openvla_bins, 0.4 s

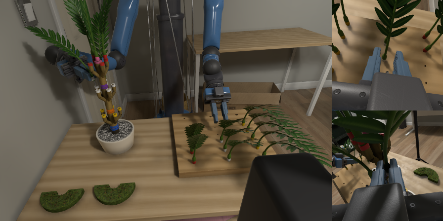R -258 -121 680, 78 43 -46, -63 53 -56, 10. L 204 33 748, 7 93 -37, -100 7 0, 26. Base. Camera 1264, -6 -84 -55

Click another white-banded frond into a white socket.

132 136 132 133 115 148 1 129 147 120 128 126 127 70 128 128 128
